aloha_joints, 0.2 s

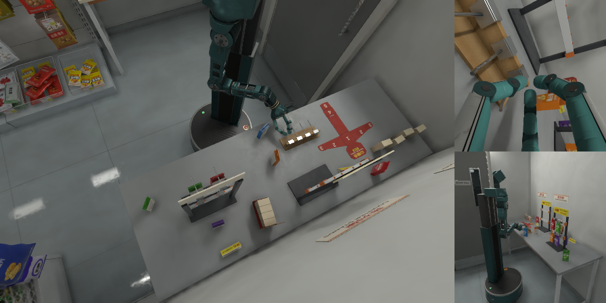R joints -90 -10 114 -10 -48 79, 193 426 75, 70 68 -22, 65 -47 60, 12, tips 0 -14 153, 12 7 153, -12 7 153. Torso joints 670. Base. Camera 846 229 1226, -35 -6 -94, -34 94 7
[-1.579, -0.180, 1.985, -0.169, -0.836, 1.375, 0.08, 0.000, -0.014, 0.153, 0.012, 0.007, 0.153, -0.012, 0.007, 0.153, 0.670, 0.000, 0.000, 0.000]

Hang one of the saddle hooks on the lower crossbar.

[-1.575, -0.181, 1.978, -0.167, -0.827, 1.375, 0.08, 0.000, -0.015, 0.153, 0.012, 0.008, 0.153, -0.013, 0.007, 0.153, 0.670, 0.000, 0.000, 0.001]
